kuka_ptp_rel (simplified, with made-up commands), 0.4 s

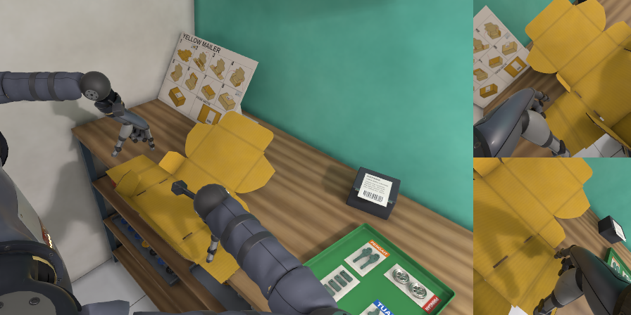R joints 73 33 -93 117 45 -76 73, 454 -51 850, -16 -5 -99, 95 27 -16, 72, tips 15 -12 123, 15 106 123, 6 44 75, -10 41 67, -22 39 59. L joints 10 78 -14 126 65 -72 40, 416 341 914, -21 -5 -98, -98 3 21, 71, tips 15 12 123, 15 -105 124, 6 -44 74, -10 -40 66, -21 -39 60. Torso joints 677. Base. Camera 133 -424 1501, 53 59 -61, 77 -64 6

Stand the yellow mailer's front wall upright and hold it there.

R: PTP_REL {A1 -1.50, A2 -0.08, A3 -0.74, A4 -0.64, A5 -1.82, A6 0.96, A7 0.31}
R: GRIP(72.2)
L: PTP_REL {A1 11.10, A2 -9.12, A3 -4.23, A4 8.02, A5 0.70, A6 -14.76, A7 14.76}
L: GRIP(71.1)
